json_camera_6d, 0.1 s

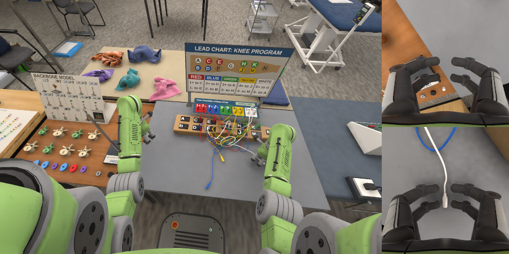R 369 173 822, -1 57 82, 77 -52 37, 19, tips 19 -18 130, 18 17 131, -18 18 131, -18 -18 131. L -243 59 812, 0 57 82, 82 47 -33, 19, tips 19 17 130, 18 -18 130, -18 -18 131, -18 18 130. Base. Camera 1541, 0 -57 -82
{"right": {"position": [0.369, 0.173, 0.822], "rotation": [-0.634, -0.636, 0.440, 0.773, -0.518, 0.366], "gripper": 0.019, "thumb": [0.019, -0.018, 0.130], "index": [0.018, 0.017, 0.131], "middle": [-0.018, 0.018, 0.131], "ring": [-0.018, -0.018, 0.131]}, "left": {"position": [-0.243, 0.059, 0.812], "rotation": [0.574, -0.671, 0.469, 0.819, 0.470, -0.329], "gripper": 0.019, "thumb": [0.019, 0.017, 0.130], "index": [0.018, -0.018, 0.130], "middle": [-0.018, -0.018, 0.131], "ring": [-0.018, 0.018, 0.130]}, "base": [0.000, 0.000, 0.000]}

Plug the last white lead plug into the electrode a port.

{"right": {"position": [0.370, 0.180, 0.831], "rotation": [-0.635, -0.636, 0.439, 0.773, -0.520, 0.363], "gripper": 0.019, "thumb": [0.019, -0.017, 0.131], "index": [0.018, 0.017, 0.131], "middle": [-0.018, 0.018, 0.131], "ring": [-0.018, -0.018, 0.131]}, "left": {"position": [-0.243, 0.059, 0.812], "rotation": [0.574, -0.671, 0.469, 0.819, 0.470, -0.329], "gripper": 0.019, "thumb": [0.019, 0.017, 0.130], "index": [0.018, -0.018, 0.131], "middle": [-0.018, -0.018, 0.131], "ring": [-0.018, 0.018, 0.130]}, "base": [0.000, 0.000, 0.000]}
